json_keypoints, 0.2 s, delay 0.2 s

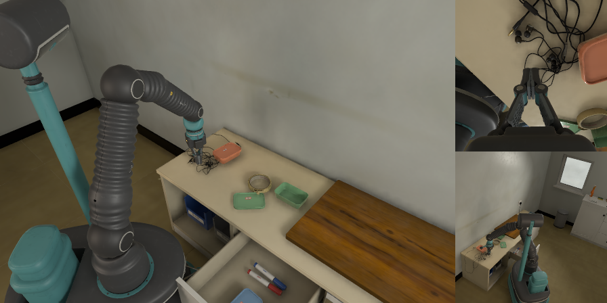R 283 439 449, 0 0 -100, 94 34 0, 0. Camera 399 -596 1282, 0 79 -61, 100 -4 -4
{"arm": {"points": [282.9, 438.5, 569.1, 273.5, 435.3, 449.1, 292.3, 442.2, 449.1]}}

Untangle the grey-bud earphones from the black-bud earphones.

{"arm": {"points": [283.7, 442.5, 566.9, 269.8, 438.1, 446.9, 297.3, 447.2, 446.9]}}
